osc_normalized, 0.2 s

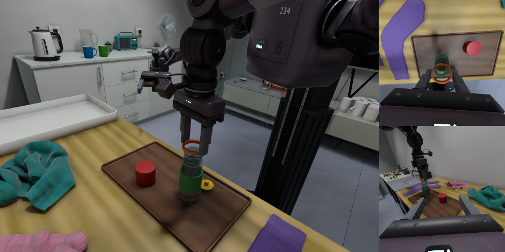R 463 -148 193, 33 93 -14, 94 -34 0, 85. L 445 176 172, 0 0 -100, 31 -95 0, 52. Base. Camera 622 545 427, -36 -81 -46, -93 37 7

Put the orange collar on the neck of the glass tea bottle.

[0.000, 0.000, 0.000, 0.000, 0.000, 0.000, -0.55, -0.002, 0.005, -0.010, 0.000, 0.000, 0.000, 0.23, 0.000, 0.000, 0.000]
